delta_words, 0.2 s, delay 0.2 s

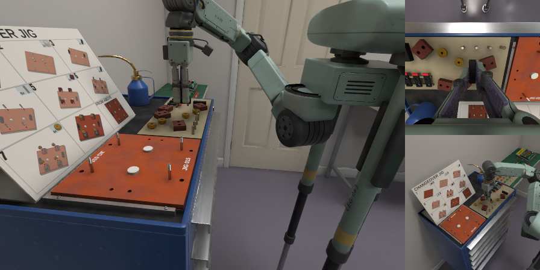R -55 164 612, 0 100 1, -11 1 -99, 13. Base. Camera 260, 1 43 90, 100 -3 0

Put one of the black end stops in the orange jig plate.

R left 26 near 114 tipaway 0 close 6 B500500500
